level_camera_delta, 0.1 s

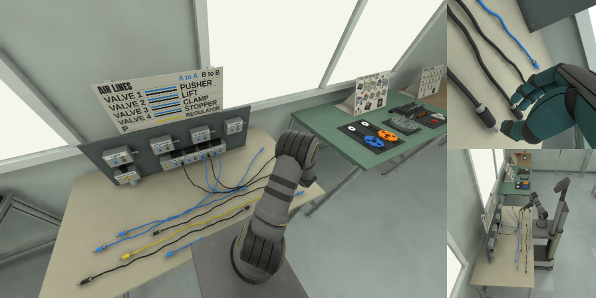R 330 705 478, 24 95 23, -45 -10 89, 24, tips 13 21 104, 20 57 105, 5 58 105. Base. Camera 760, 0 72 69, 100 0 0

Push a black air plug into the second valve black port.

R499510500500501500499t500500500i500500500m500500500
